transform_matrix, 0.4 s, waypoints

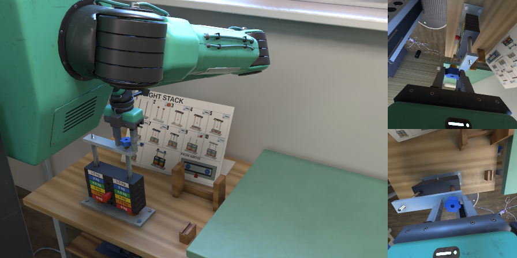R 396 50 278, 0 0 -100, 0 -100 0, 48. L 343 219 330, -2 -64 -77, 100 -2 0, 35. Base. Camera -443 -647 920, 77 42 -48, 48 -88 -1
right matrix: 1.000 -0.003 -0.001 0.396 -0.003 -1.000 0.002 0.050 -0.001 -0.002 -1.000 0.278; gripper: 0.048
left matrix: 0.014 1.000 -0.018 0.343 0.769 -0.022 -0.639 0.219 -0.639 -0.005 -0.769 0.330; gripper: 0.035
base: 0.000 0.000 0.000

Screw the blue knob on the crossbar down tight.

right matrix: 0.617 0.787 -0.012 0.396 0.787 -0.617 0.000 0.048 -0.007 -0.009 -1.000 0.278
left matrix: 0.014 1.000 -0.018 0.343 0.769 -0.022 -0.639 0.219 -0.640 -0.005 -0.769 0.330; gripper: 0.000
